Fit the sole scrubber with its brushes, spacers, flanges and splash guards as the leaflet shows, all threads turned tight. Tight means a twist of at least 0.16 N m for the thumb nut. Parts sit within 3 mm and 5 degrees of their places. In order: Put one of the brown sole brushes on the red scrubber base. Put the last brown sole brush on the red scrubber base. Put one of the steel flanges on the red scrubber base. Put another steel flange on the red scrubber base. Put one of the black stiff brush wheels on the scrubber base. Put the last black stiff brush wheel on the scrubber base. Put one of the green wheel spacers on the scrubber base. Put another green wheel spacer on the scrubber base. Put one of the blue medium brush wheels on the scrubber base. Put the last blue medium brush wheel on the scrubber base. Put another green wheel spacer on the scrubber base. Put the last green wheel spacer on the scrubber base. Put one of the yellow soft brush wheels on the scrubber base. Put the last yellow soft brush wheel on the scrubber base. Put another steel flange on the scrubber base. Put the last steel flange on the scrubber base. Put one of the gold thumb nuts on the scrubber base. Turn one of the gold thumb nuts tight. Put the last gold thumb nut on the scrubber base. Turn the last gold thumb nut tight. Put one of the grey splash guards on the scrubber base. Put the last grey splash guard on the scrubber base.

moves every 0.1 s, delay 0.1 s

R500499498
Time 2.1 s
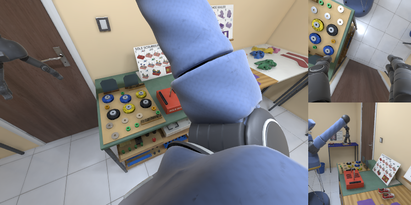C547 R371575345501600500426500433153t500408677i515590678m485590678e479468362 E457546

B500500496
B500500485
B500500470
B500500456
B500500445
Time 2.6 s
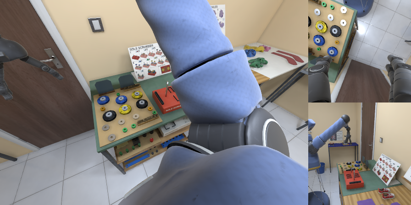C547 R371575345501600500426500433153t500408677i515590678m485590678e477468361 E457546

B500500435
B500500429
B500500425
B500500426
B500500429
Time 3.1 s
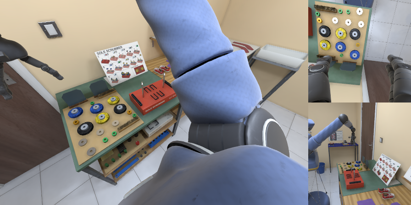C547 R371575345501600500426500433153t500408677i515590678m485590678e475468361 E457546

B500500437
B500500447
B500500459
B500500473
hold
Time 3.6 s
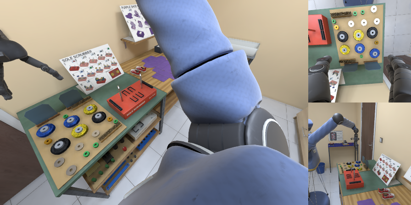C547 R370575345500600499426500433153t500408677i515590678m485590678e477468361 E457546

hold
hold
R501497499 B500500500
R501490499e500494502
R501482499e499485502
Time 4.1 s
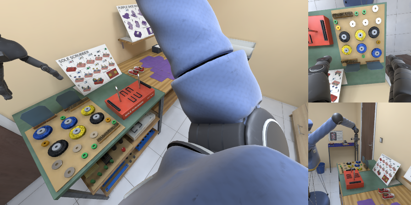C547 R371575345501600500426500433153t500408677i515590678m485590678e479468362 E457546

R500475498e498479501
R500472498e499478500
R499472498e499478499
R500475498e499479500
R500478498e498481501
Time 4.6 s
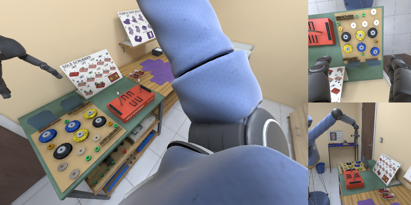C547 R371573345500600500426500433153t500408677i515590678m485590678e480469361 E457546

R500481499e498482502
R500487499e497486503
R500494498
hold
hold
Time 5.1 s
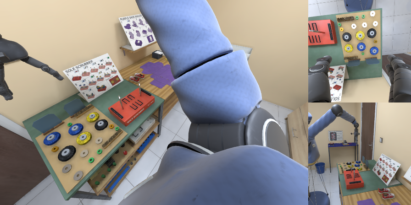C547 R371575345501600500426500433153t500408677i515590678m485590678e479468362 E457546

hold
hold
E506500
E527501
E558501
E588502
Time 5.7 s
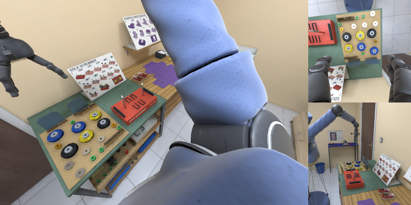C547 R377575351501600500423500437153t500408677i515590678m485590678e486468363 E460546

E603502
E596502
E569501
hold
hold
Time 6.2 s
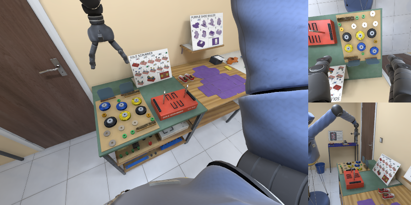C548 R444575393500600499403500477153t500408677i515590678m485590678e547468355 E486547

hold
hold
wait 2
R502505504500499500500t500501500i500499500m500499500
R506513511500497500500t500510500i500490500m500490500
R510522519500493500500t500512500i500488500m500488500
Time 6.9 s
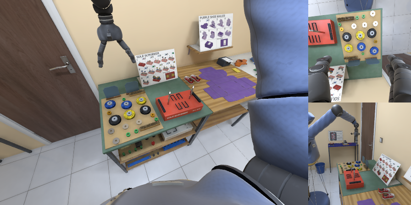C548 R449575395500600499402500480153t500408677i515590678m485590678e551468354 E488547

R512527523500487501500t500511500i500489500m500489500
R512526522500483501500t500508499i500490499m500490499e504512509
R511522519501481501500t500507500i500489500m500489500e502508506
R509518515501481501500t500506500i500489500m500489500
R508517513500481500500t500506500i500489500m500489500
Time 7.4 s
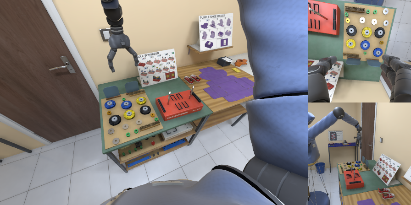C548 R456588406499600499410499457126t500424677i515572678m485572678e553474357 E488547

R508517514500480500500t500507500i500489500m500489500
R507516514501480501500t500507500i500489500m500489500
R508516514501481501500t500508500i500489500m500489500
R508516514500481500500t500509500i500488500m500488500e495505503
R507516514500480500500t500509500i500488500m500488500e495509506
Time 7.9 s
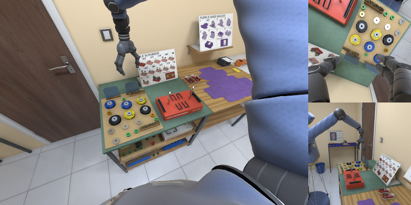C548 R460598414499600498431498428100t500434677i515556678m485556678e554477360 E488547

R507516514500480500500t500509500i500488500m500488500e501518511
R508517514500481501500t500509500i500488500m500488500e502519512
R508517514500481501500t500509500i500488500m500488500e502519512
R508516513500480500500t500511500i500488500m500488500e501520512
R508517513500480500500t500511500i500488500m500488500e498520511
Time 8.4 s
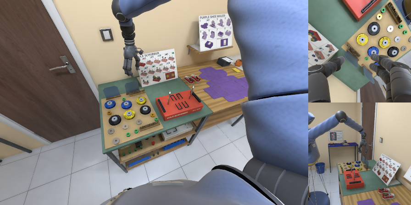C548 R465607422499600497461496408069t500448677i515539678m485539678e554483364 E488547

R507517513500480500500t500512500i500494500m500494500e499522512
R506517513501481500500t500512500i500495500m500495500e499522512
R507518512500481500500t500513500e500525513
R507518512500480500500t500503499i500496499m500496499e497523511
R507519513500480500500t500509497i500492498m500492498e495520509
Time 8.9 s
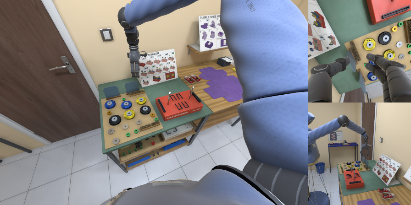C548 R469617430500600495497495400040t500465677i515528678m485528678e554494369 E488547

R507521513500481500500t500503499i500499499m500499499e496524510
R508527514500481500500t500510498i500496499m500496499e495526511
R509533516500483500500t500500501i500504501m500504501e495532513
R507538514501488500500t500499501e497537514
R506543510501493500500i500504501m500504501e496538513
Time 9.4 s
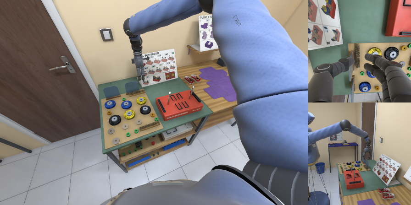C548 R474631438501600494531494405027t500474675i515523677m485523677e553505374 E488547

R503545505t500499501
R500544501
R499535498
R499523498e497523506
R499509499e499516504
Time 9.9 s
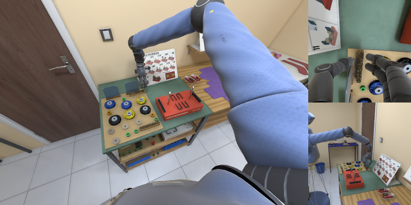C548 R475654440502600494537494407033t500471677i515527678m485527678e552521379 E488547

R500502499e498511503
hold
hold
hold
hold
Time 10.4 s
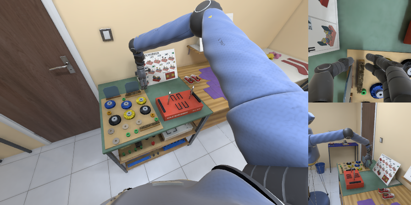C548 R475657441501600495537495407033t500471677i515527678m485527678e553525380 E488547

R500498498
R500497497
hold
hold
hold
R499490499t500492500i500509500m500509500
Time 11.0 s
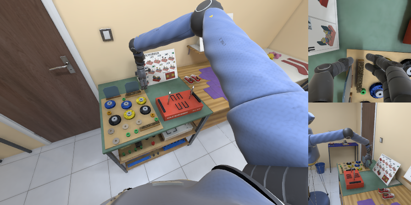C548 R475656440501600495537495407033t500471677i515527678m485527678e553524380 E488547

R499481499t500483500i500517500m500517500
R499474499500503500500t500476500i500524500m500524500
R499474498500507499500t500473500i500527500m500527500
R498475498500512500500t500473500i500528500m500528500
R497477498500516500500t500474500i500527500m500527500
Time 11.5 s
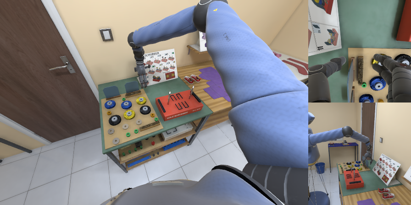C548 R475646440501600495531495405086t500445677i515553679m485553679e554520379 E488547

R498480498500518500500t500472500i500526500m500526500
R497483497501518500500t500476500i500519501m500519501
R497484497501518500500t500488500
R496484497500518500500t500495500i500509499m500509499
R495485496500518500500t500496499
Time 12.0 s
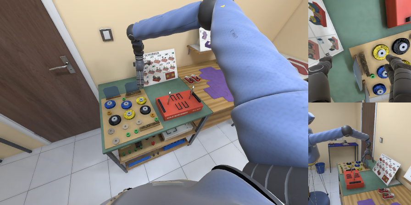C548 R474637439499600496498496400152t500411678i515585679m485585679e558518378 E488547

R493487495500518499500t500497499e496498499
R491490494500518499500e494501500
R488493493501518500500e494503501
R488500493501518500500e493503501
R489505493500517500500e490500500
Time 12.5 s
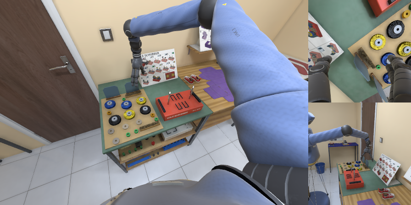C548 R470632437499600498465497406153t500408677i515590678m485590678e558517378 E488547

R490509493500517500500
R491510493501518499500
R491510494501518500500
R491510494500518500500
R492510494500518500500
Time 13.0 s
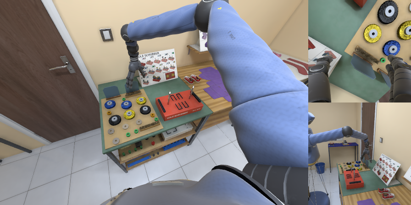C548 R465638435498600499437498423153t500408677i515590678m485590678e556520379 E488547

R492511494501518499500
R491511494501518499500
R490511494500518500500e491514503
R490514494500517500500e490507501
R490515494501516500500e487502500
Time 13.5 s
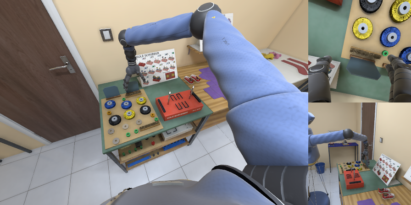C548 R460645432499600499415499448153t500408677i515590678m485590678e553527381 E488547

R489518492501513500500
R488519492500509500500
R491520494
R495517497500501500500
R498508498
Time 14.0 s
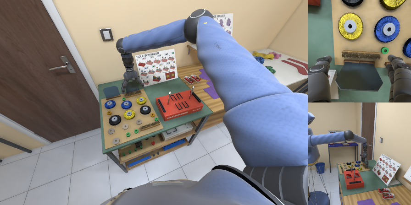C548 R455655429500600500407499463153t500408677i515590678m485590678e548531381 E488547

hold
hold
R500499499
hold
hold
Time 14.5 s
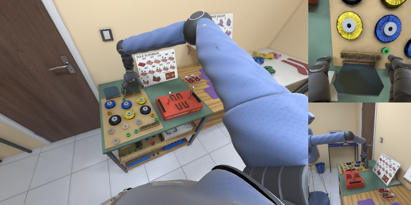C548 R455656429499600500407499463153t500408677i515590678m485590678e548533382 E488547

hold
R499499499
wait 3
R499500499
R499502499
R498503499
R498503499
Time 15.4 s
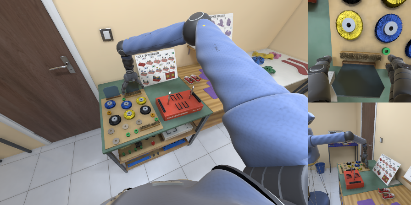C548 R455658429499600500407499463153t500408677i515590678m485590678e547533382 E488547

R498503499
R498504499
R498503499
R498503499
R498503499
